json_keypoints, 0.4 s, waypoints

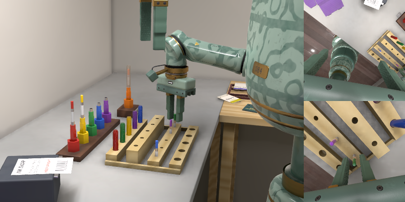R 191 -422 857, 0 1 -100, 56 -83 0, 24. L 346 -42 1139, 0 0 -100, 0 -100 0, 110. Base. Camera 506 709 1238, -20 -94 -28, -98 21 2
{"right": {"points": [191.1, -422.6, 976.8, 178.9, -403.8, 856.9, 203.2, -440.1, 856.7]}, "left": {"points": [346.2, -42.3, 1258.6, 346.1, -107.2, 1138.6, 346.0, 22.8, 1138.7]}, "base": [0.0, 0.0, 0.000]}

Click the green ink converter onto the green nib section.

{"right": {"points": [190.7, -422.3, 957.2, 178.5, -404.1, 837.2, 202.8, -440.5, 837.2]}, "left": {"points": [346.0, -42.2, 1258.9, 346.0, -107.2, 1138.8, 345.9, 22.8, 1138.9]}, "base": [-0.1, 0.0, 0.000]}
